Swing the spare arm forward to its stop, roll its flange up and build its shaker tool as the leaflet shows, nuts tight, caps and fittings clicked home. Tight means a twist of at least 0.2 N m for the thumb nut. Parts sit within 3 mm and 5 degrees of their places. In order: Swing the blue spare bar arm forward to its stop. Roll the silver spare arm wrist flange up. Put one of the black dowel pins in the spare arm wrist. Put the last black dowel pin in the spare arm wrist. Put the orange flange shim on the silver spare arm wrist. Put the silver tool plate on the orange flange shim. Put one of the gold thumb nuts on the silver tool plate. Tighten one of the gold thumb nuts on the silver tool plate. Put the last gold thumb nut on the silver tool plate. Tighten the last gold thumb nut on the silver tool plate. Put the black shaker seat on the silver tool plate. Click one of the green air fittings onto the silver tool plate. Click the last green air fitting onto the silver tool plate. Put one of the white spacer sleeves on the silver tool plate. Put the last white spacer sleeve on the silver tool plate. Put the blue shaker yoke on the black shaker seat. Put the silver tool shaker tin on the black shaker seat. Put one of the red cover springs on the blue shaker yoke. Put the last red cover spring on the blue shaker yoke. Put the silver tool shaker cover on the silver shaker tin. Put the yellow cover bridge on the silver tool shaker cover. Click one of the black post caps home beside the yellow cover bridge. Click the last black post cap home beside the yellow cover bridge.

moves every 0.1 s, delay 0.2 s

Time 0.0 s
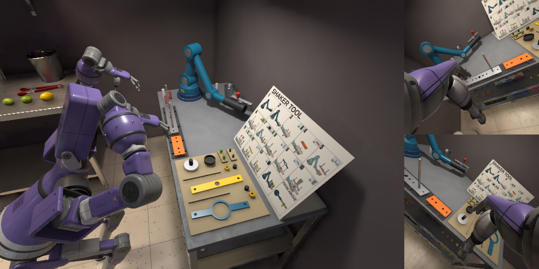C541 R448636408500600500590500543096t515488623i521606624m504606625r487607622e455625338 L400630491500600500410500457096t515512623i521394624m504394625r487393622e338641501

hold
R509500500500497500500 L505508499
R523501500500493500500 L513521498e503513504
R536501499500489500500 L520533497e505520506
R543501500500486500500 L524540497e502520505
R541501499500487500500 L522538497
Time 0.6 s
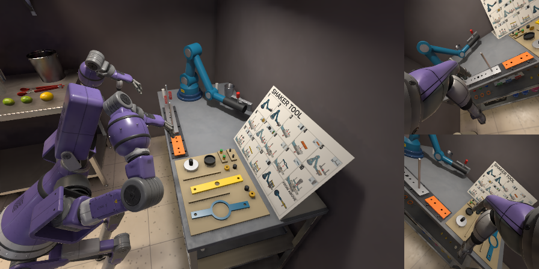C541 R457637408500600500586500551096t515488623i521606624m504606625r487607622e457629335 L405638491500600500410500457096t515512623i521394624m504394625r487393622e339646503

R534502499500489500500 L517531497
R521501500501493499500 L511519498
R509500500501497499500 L505509499
hold
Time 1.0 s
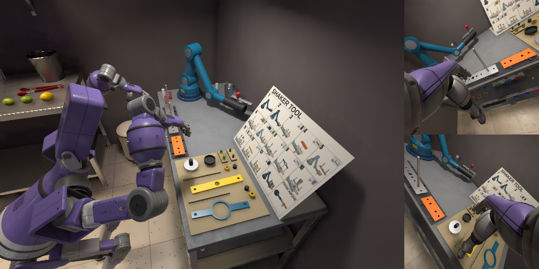C541 R471637408500600500576500565096t515488623i521606624m504606625r487607622e459634332 L413651489500600500410500457096t515512623i521394624m504394625r487393622e338651504

hold
hold
R500498500 L500498500
R499494500e500497503 L499494500e502498500
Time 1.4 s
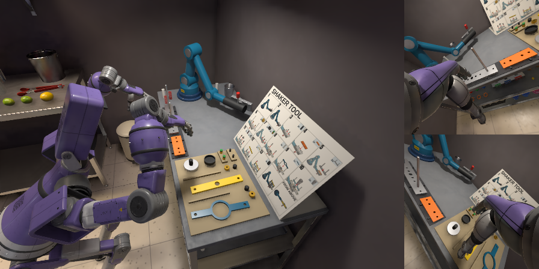C541 R471637408500600500576500565096t515488623i521606624m504606625r487607622e459635332 L413652489500600500410500457096t515512623i521394624m504394625r487393622e338651504

R498489500e500495505 L499489499e504494500
R499485499e499491505 L499485499e503490500
R500482499e499488505 L500481500e505487499
R499478500e498484505 L500478500e504484499
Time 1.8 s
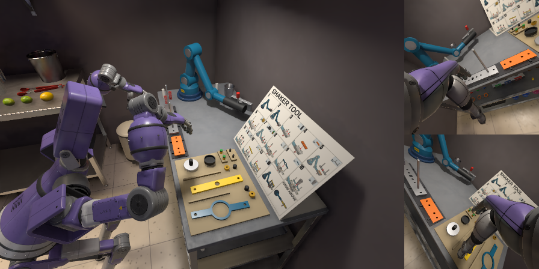C541 R471632407500600500576500565096t515488623i521606624m504606625r487607622e459632334 L413647489500600500410500457096t515512623i521394624m504394625r487393622e340648504

R499474500e496480505 L500474500e504480498
R500477500e496482504 L499477500e503482498
R500483500e497485502 L500483500e502486499
R500484500e498486502 L501484500500500499500e501486499
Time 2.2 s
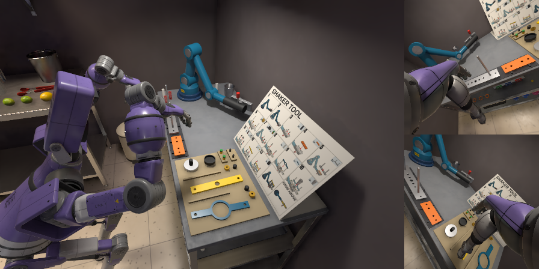C541 R471622407500600500576500565096t515488623i521606624m504606625r487607622e458624336 L412637489500600500410500457096t515512623i521394624m504394625r487393622e342641503

R500480500e497483502 L500480500e501482498
R500479500e497481502 L500479500e501481498
R500479500e497481502 L500478500e502480498
R500477501e496480503 L500477500e502479498
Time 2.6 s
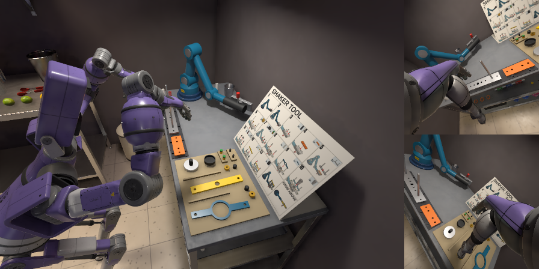C541 R471614407500600500576500565096t515488623i521606624m504606625r487607622e456617337 L412629489501600500410501457096t515512623i521394624m504394625r487393622e342634502

R500481501e497483502 L500481500e502482498
R500482500e498484501 L500482500e501483498
R501480500e497482501 L501480500e501481498
R501479500e497482502 L500480500e503482498
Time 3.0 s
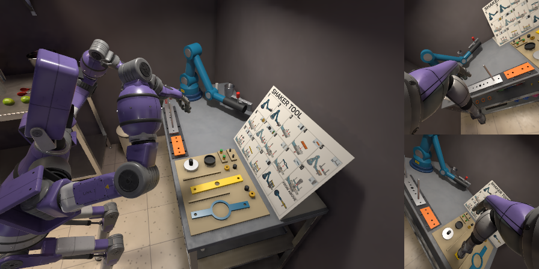C541 R471605407500600500576500565096t515488623i521606624m504606625r487607622e455609338 L412620489501600500410501457096t515512623i521394624m504394625r487393622e343626502

R500479500e497482503 L500480500e504483498
R500481500e498483502 L500481500e502483498
R500480500e498482502 L500479500e503481498
R500478500e497480502 L500478500e502479498
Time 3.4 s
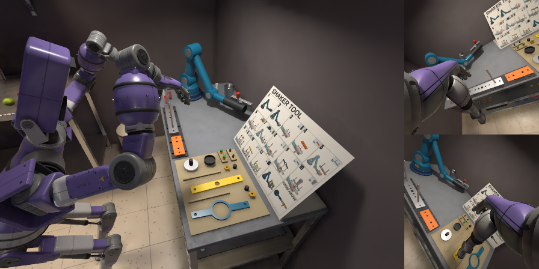C541 R471596407500600500576500565096t515488623i521606624m504606625r487607622e454602339 L413612489501600500410501457096t515512623i521394624m504394625r487393622e344618501

R500479500e497481502 L500479500e502480498
R500481500e498483502 L500481500e503483498
R500479500500500499500e497482502 L500479500e503481499
R500481500e498483502 L500481500e502482498
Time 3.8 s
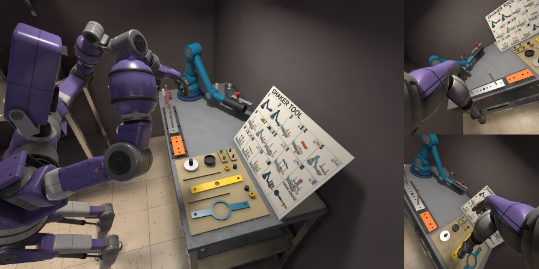C541 R471587407500600500576500565096t515488623i521606624m504606625r487607622e453593340 L413603489501600500410501457096t515512623i521394624m504394625r487393622e345610500

R500479500e497482502 L500479500e503481498
R500481500e498483502 L501482500e502483498
R500481500e497482502 L500480500e502481498
R500482500e497484503 L500481500e501483497
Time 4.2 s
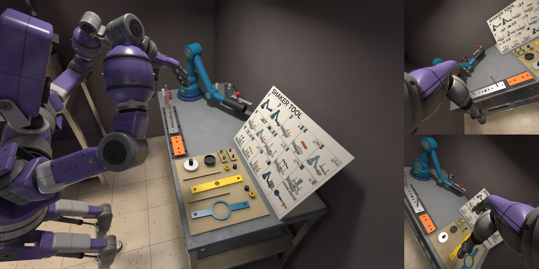C541 R471579407501600500576499565096t515488623i521606624m504606625r487607622e451586341 L413594489501600500410501457096t515512623i521394624m504394625r487393622e346602499

R501485500e498487503 L500485500e502486498
R501487501e498487501 L501487500e499486498
R501493501500500501500e499492501 L501492500500500501500e499491499
Re500499503 L501498501e502497499
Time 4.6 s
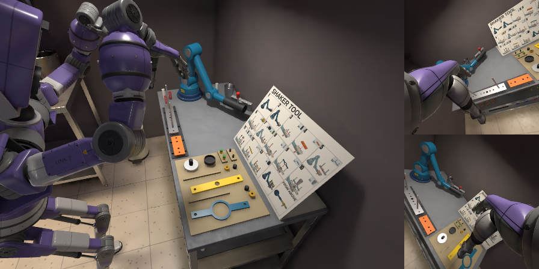C541 R471572408501600500576499565096t515488623i521606624m504606625r487607622e450580342 L413587489501600500410501457096t515512623i521394624m504394625r487393622e346596498

R501500500 Le504501499
hold
R500499500
hold
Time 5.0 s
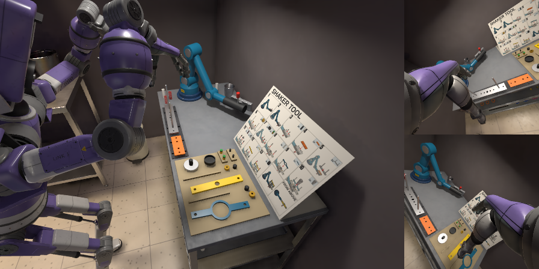C541 R472572408500600500576500565096t515488623i521606624m504606625r487607622e450579342 L413587489500600500410500457096t515512623i521394624m504394625r487393622e347595498

hold
B503502498
B510507495
B519514490
B528520486
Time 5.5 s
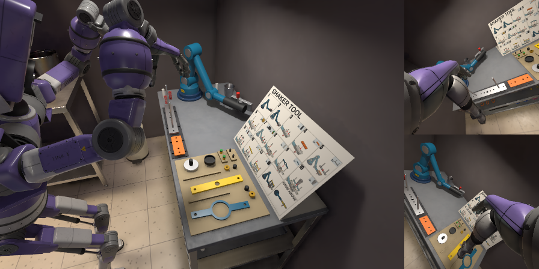C541 R472572407500600500576500565096t515488623i521606624m504606625r487607622e451579343 L414586489500600500410500457096t515512623i521394624m504394625r487393622e349595500

B536525482
B542529479
B546532477
B549533475
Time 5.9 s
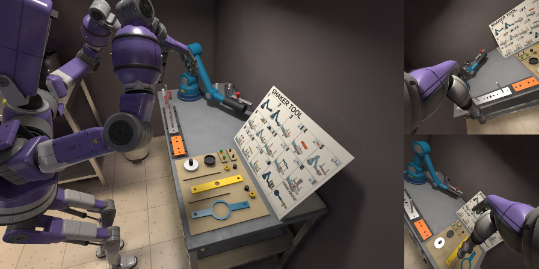C541 R481572416500600500579500561096t515488623i521606624m504606625r487607622e459579353 L427587500500600500408500461096t515512623i521394624m504394625r487393622e364595514

B549533475
B548533475
B545531477
B540527480
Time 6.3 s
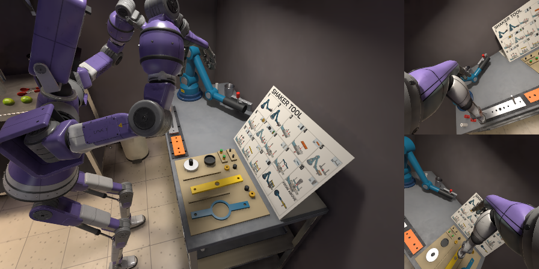C541 R497572427500600500583500555096t515488623i521606624m504606625r487607622e470579366 L450587515500600500405500468096t515512623i521394624m504394625r487393622e388595534

B534524483
B526518486
B517512491
B508506496
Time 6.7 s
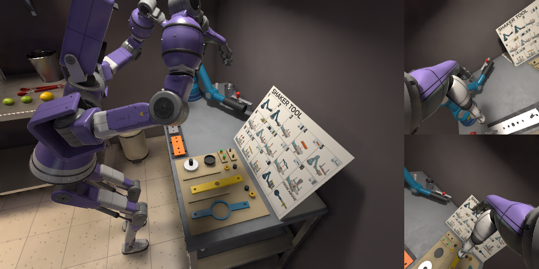C541 R511572435500600500586500550096t515488623i521606624m504606625r487607622e479579375 L468587526500600500404500474096t515512623i521394624m504394625r487393622e406595547

hold
hold
hold
hold
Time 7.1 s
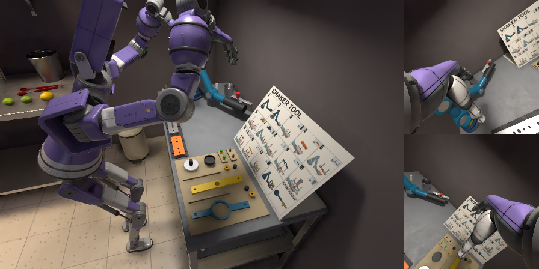C541 R513572436500600500587500549096t515488623i521606624m504606625r487607622e480579376 L471587527500600500403500475096t515512623i521394624m504394625r487393622e408595549

hold
hold
hold
hold
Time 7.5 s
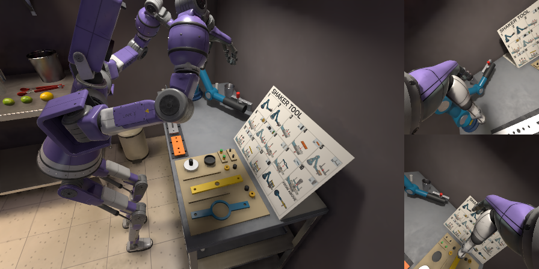C541 R513572436500600500587500549096t515488623i521606624m504606625r487607622e480579376 L471587527500600500403500475096t515512623i521394624m504394625r487393622e408595549

Li501500500r500505501
Lm501500500r500528499
Li502500500m502500500r501560478
Lr502560452
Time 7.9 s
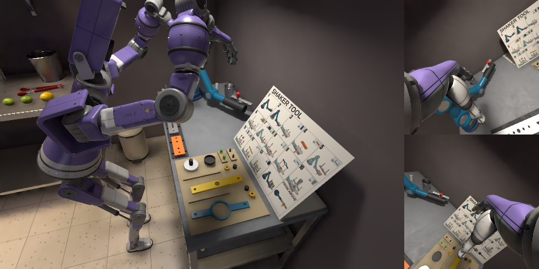C541 R513572436500600500587500549096t515488623i521606624m504606625r487607622e480579376 L471587527500600500403500475096t515512623i522395624m504394625r487401623e408595549

Lr504536447
Lr502508469
Lr500501490
Lr500500496
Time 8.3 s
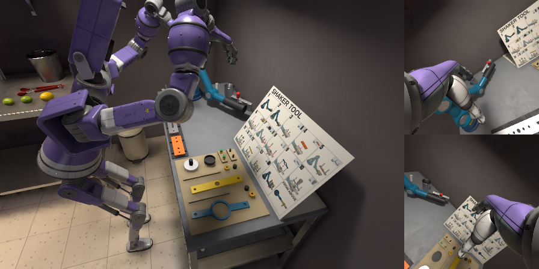C541 R513572436500600500587500549096t515488623i521606624m504606625r487607622e480579376 L471587527500600500403500475096t515512623i523394624m506394625r490460570e408595549

L504505501500499500500t500496501i501507501m500504500
L514516505500498500500t500490501i501513501m500510500e492501503
L524528508500496500500t500489501i500509501m500512500e489501504
L529535511500494500500t500494500i500505500m500510500e495506502
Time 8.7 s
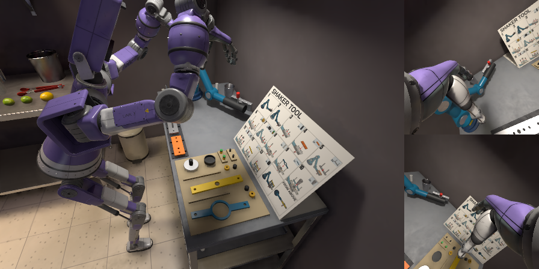C541 R513572436500600500587500549096t515488623i521606624m504606625r487607622e480579376 L474590528500600500404500474093t515508624i524402625m506398625r490460567e407595549

L533540512500494500500t500495500i500503500e503512499
L535542513500494499500t500492501i500504500r500500499
L536542513500493499500t500498500i500501500
L535541512500493499500t500499500
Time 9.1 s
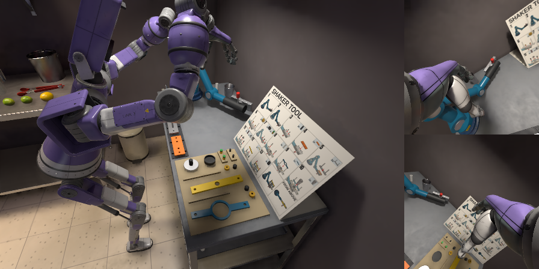C541 R513571436500600500587500549096t515488623i521606624m504606625r487607622e480579376 L487606533499600500406499465076t515499624i524408625m506408625r490460566e408599549

L534540511500494499500
L533541512501494499500r500500501
L534542512501493500500
L535542512500493500500
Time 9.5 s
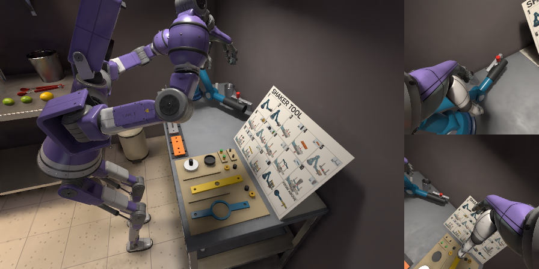C541 R513572436500600500587500549096t515488623i521606624m504606625r487607622e480579376 L502623538499600500410499457075t515498624i524408626m506408625r490460566e414606546

L536542512500493499500
L536542513501493499500
L534541512501494499500
L534541512501494499500
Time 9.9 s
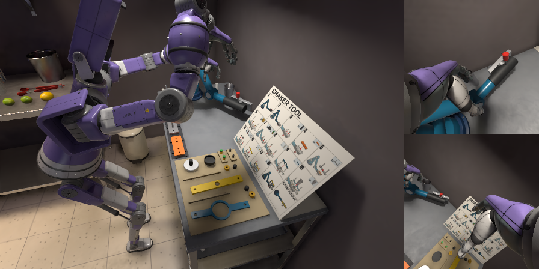C541 R513572436500600500587500549096t515488623i521606624m504606625r487607622e480579376 L517640543499600499415499448075t515498624i524408626m506408625r490460566e424612539

L530540511501494499500
L520537507501496499500
L510529503500498499500
L503514501500499499500
